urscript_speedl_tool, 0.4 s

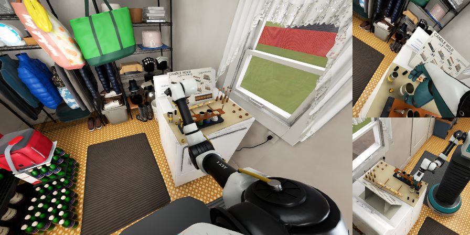R 21 463 611, 0 100 0, -25 0 97, 43, tips 15 18 124, 24 76 125, 6 75 125, -10 40 66, -21 39 60. Base. Head -26 43. Camera 1555, 1 67 74, 100 -1 0

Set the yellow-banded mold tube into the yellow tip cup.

speedl(in_tool([0.090, 0.091, 0.100, 0.01, 0.01, -0.01]), a=5)
rq_move(141)
set_thumb([0.000, 0.000, 0.000])
set_index([0.000, 0.000, 0.000])
set_middle([0.000, 0.000, 0.000])
set_ring([0.000, 0.000, 0.000])
set_little([0.000, 0.000, 0.000])
set_base([0.000, 0.000, 0.000])
set_head([0.00, 0.00])
